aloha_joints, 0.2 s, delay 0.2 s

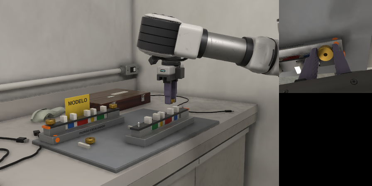R joints -58 101 85 117 -101 -89 -72, 671 -9 94, 1 0 -100, 23 -97 0, 27. Torso joints 662. Camera -52 834 317, 71 -68 -18, -69 -72 -2
[-1.021, 1.764, 1.486, 2.046, -1.771, -1.550, -1.259, 0.24, 0.662]

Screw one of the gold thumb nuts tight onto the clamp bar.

[-1.023, 1.810, 1.469, 2.114, -1.821, -1.528, -1.761, 0.16, 0.662]
